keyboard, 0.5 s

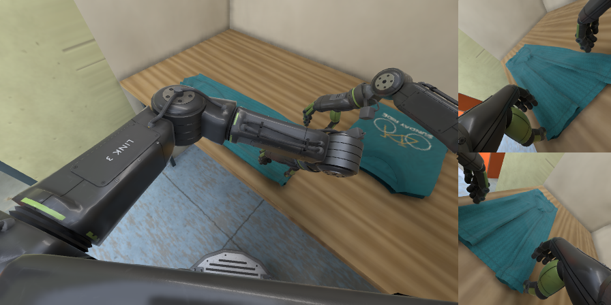R 297 473 448, 0 100 1, -83 -1 56, 47, tips 15 16 124, 21 77 126, 4 78 125, -13 78 122, -27 81 109. L 146 470 288, -1 100 2, 56 2 -83, 46, tips 15 -16 124, 21 -77 125, 4 -78 125, -13 -78 122, -28 -81 109. Base. Head 6 54. Camera 541, 0 81 58, 100 0 0

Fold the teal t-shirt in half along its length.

R> d1 f26 w5 L> d4 f26 w4 k1
